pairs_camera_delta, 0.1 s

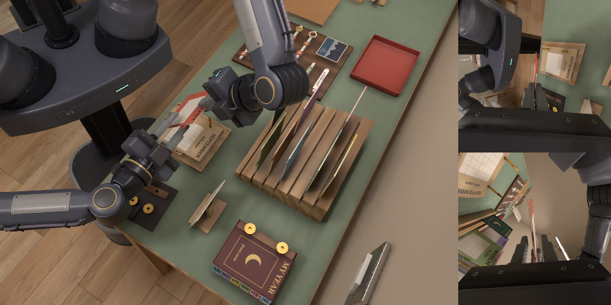R -111 -64 798, 53 -74 41, -61 -67 -43, 25. L -48 -100 769, -59 3 81, 61 67 42, 2. Base. Camera 1654, -1 -49 -87

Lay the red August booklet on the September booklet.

R: position x=+0 y=+1 z=-1 grip=-25 | L: position x=+0 y=+0 z=+0 grip=-2 | base forward=+0 left=+0 turn_left=+0.0
